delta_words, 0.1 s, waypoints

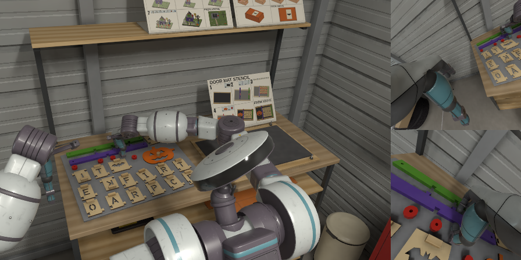R -322 1010 1390, -2 100 5, -48 -5 88, 20, tips 24 30 133, 25 87 135, 8 54 93. L -430 718 795, -1 100 0, 66 0 -75, 119, tips 21 14 152, 30 -130 154, 6 -130 154. Base. Camera 1021, 3 53 85, 100 -6 0

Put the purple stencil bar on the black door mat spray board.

R right 0 tipaway 0 open 1t500501500i500501500m500500499 L right 0 B500500500
